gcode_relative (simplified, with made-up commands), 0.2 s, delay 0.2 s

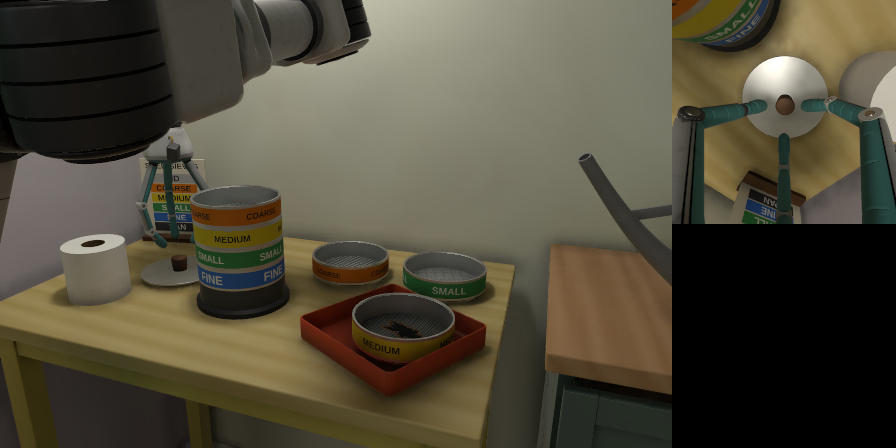R 555 78 73, 0 0 -100, -18 98 0, 48, tips 0 -30 199, 26 15 199, -26 15 199. Base. Camera -246 -472 385, 91 28 -30, 29 -96 -1

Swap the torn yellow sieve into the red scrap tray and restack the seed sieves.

G91 G1 X0.0 Y0.0 Z0.0 A0.0 B0.0 C0.0 S48.7
